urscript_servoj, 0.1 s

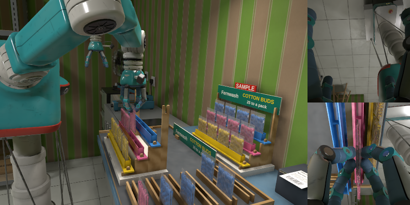R joints 104 87 -92 131 -72 80 111, 341 -301 207, 0 0 -100, -64 77 0, 11, tips 0 -13 122, 12 0 122, 0 11 123, -13 0 122. L joints 97 80 -58 122 -59 103 18, 332 269 321, 0 0 -100, 62 -78 0, 126, tips 0 73 123, 73 0 123, 0 -73 123, -73 0 123. Torso joints 441. Base. Camera 108 -936 372, 43 88 -21, 90 -43 3
servoj([1.8205, 1.5211, -1.6067, 2.2834, -1.2578, 1.3927, 1.9460]) # right
rq_move(233) # right
set_thumb([0.000, -0.013, 0.122]) # right
set_index([0.012, 0.000, 0.122]) # right
set_middle([0.000, 0.011, 0.123]) # right
set_ring([-0.013, 0.000, 0.122]) # right
servoj([1.6856, 1.3985, -1.0133, 2.1368, -1.0332, 1.7891, 0.3075]) # left
rq_move(0) # left
set_thumb([0.000, 0.073, 0.123]) # left
set_index([0.073, 0.000, 0.123]) # left
set_middle([0.000, -0.073, 0.123]) # left
set_ring([-0.073, 0.000, 0.123]) # left
set_torso([0.441])
set_base([0.000, 0.000, 0.0000])

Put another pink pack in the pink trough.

servoj([1.7956, 1.5279, -1.6108, 2.2765, -1.2571, 1.3692, 1.9153]) # right
rq_move(255) # right
set_thumb([0.000, -0.010, 0.121]) # right
set_index([0.007, 0.000, 0.120]) # right
set_middle([0.000, 0.006, 0.120]) # right
set_ring([-0.009, 0.000, 0.120]) # right
